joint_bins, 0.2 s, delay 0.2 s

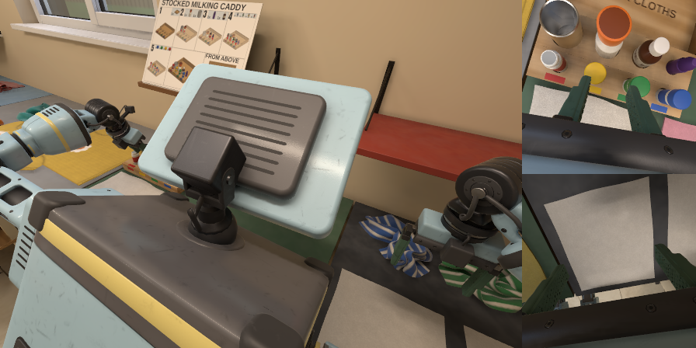R joints 158 71 -90 124 -62 109 -122, 372 -327 204, 0 0 -100, 0 -100 0, 110. L joints 92 104 -48 105 -85 69 10, 449 595 131, 48 4 -88, 9 -100 0, 46. Torso joints 286. Base. Camera -35 -173 607, 72 39 -57, 50 -86 5

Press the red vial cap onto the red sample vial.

128 128 128 128 128 128 128 255 125 117 139 149 117 136 154 106 128 128 128 128
